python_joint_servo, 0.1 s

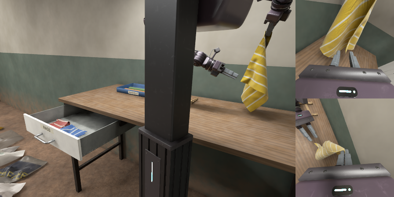R joints 67 47 -51 126 -84 -27 64, 495 -84 1273, 56 34 -76, 82 -7 57, 2. L joints 65 54 -119 112 17 0 76, 425 15 1059, 41 -82 -39, -79 -54 31, 29. Torso joints 943. Base. Camera -516 -378 1202, 62 73 -28, 76 -65 0
right.servo_j([1.168, 0.820, -0.895, 2.205, -1.464, -0.468, 1.111])
right.gripper.move(0.002)
left.servo_j([1.127, 0.947, -2.086, 1.957, 0.300, -0.006, 1.318])
left.gripper.move(0.029)
torso.move(0.943)
base.move(0.000, 0.000, 0.000)

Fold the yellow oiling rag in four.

right.servo_j([1.162, 0.823, -0.897, 2.205, -1.457, -0.473, 1.105])
right.gripper.move(0.000)
left.servo_j([1.117, 0.888, -2.087, 1.908, 0.321, -0.012, 1.341])
torso.move(0.945)
